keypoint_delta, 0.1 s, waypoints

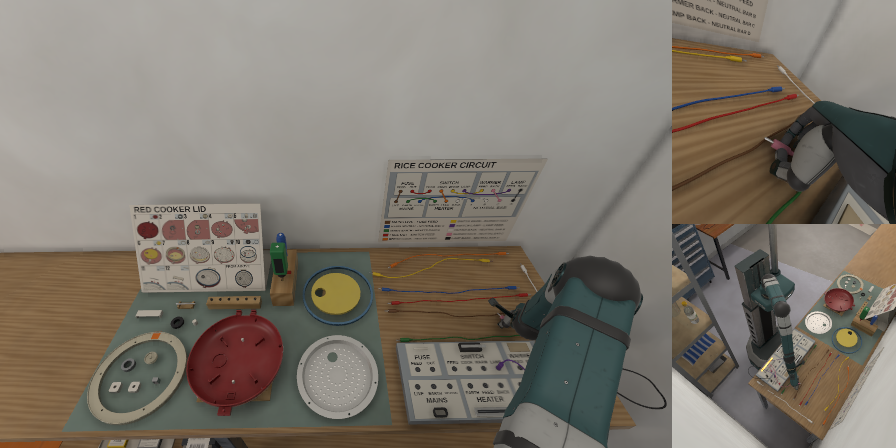R 535 885 533, -15 96 25, 84 0 54, 1, tips 18 34 106, 18 56 108, 6 44 69. Base. Camera 883, 0 66 75, 100 0 0

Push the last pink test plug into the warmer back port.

R501503492500495520494495513t500501500i500498499m500500500 B500500500
